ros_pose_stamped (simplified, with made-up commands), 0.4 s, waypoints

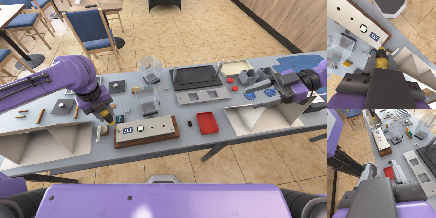R 398 -316 324, 0 82 -57, 100 -1 0, 56. L 370 223 249, -3 -1 -100, -60 80 1, 32. Base. Head 0 57. Camera 118 0 683, 54 0 -84, 0 -100 0
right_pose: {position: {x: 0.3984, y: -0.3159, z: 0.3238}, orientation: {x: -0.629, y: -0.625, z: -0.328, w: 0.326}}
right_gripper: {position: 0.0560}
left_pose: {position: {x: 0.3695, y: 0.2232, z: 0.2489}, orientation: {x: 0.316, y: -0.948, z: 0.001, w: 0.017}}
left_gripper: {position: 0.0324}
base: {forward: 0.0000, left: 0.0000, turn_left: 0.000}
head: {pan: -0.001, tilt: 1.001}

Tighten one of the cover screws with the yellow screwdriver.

right_pose: {position: {x: 0.3995, y: -0.3157, z: 0.3235}, orientation: {x: -0.629, y: -0.625, z: -0.327, w: 0.327}}
left_pose: {position: {x: 0.3700, y: 0.2225, z: 0.2448}, orientation: {x: 0.114, y: -0.993, z: -0.001, w: 0.019}}
left_gripper: {position: 0.0000}
base: {forward: 0.0000, left: -0.0001, turn_left: 0.000}
head: {pan: 0.000, tilt: 0.999}
